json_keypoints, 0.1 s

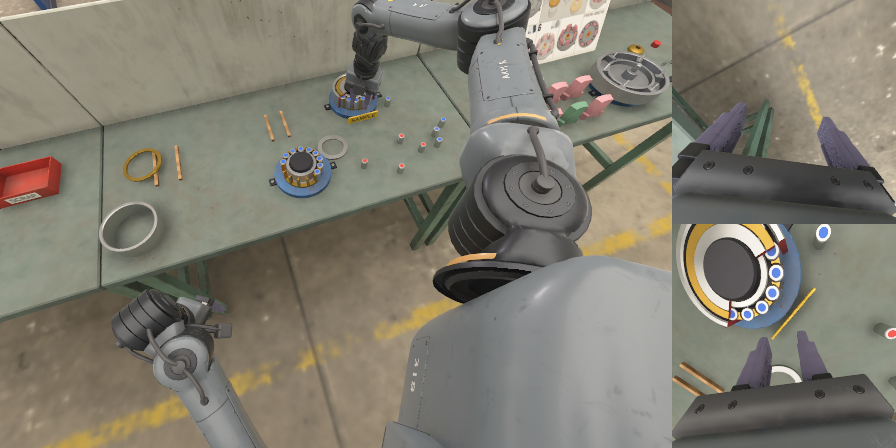R 316 -792 95, 8 -15 -99, -99 8 -9, 36. L 462 -35 85, 0 0 -100, 0 100 0, 94. Base. Head -73 64. Camera 177 -59 736, 12 -42 -90, -96 -29 0
{"right": {"points": [306.3, -774.2, 213.3, 343.3, -794.1, 97.5, 288.2, -789.5, 92.4]}, "left": {"points": [461.7, -35.1, 204.8, 461.7, 21.8, 84.7, 461.7, -92.2, 84.8]}, "base": [0.0, 0.0, 0.000], "head": [-1.281, 1.118]}

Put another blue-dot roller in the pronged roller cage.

{"right": {"points": [275.1, -815.3, 212.4, 314.6, -832.8, 97.0, 259.7, -840.0, 92.7]}, "left": {"points": [462.0, -35.2, 204.9, 462.0, 21.8, 84.9, 462.0, -92.2, 84.9]}}
